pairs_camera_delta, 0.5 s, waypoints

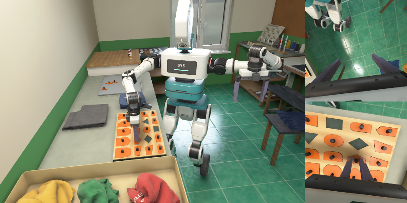R -92 211 1165, 4 89 46, 9 45 -89, 28. L 520 -14 1095, 5 89 46, 100 -2 -7, 128. Base. Camera 1529, -4 -89 -46

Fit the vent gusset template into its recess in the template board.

R: position x=-17 y=-56 z=+7 rotation rx=+0.2 ry=+0.9 rz=+0.4 | L: position x=+0 y=+0 z=+0 | base forward=+0 left=+0 turn_left=+0.0
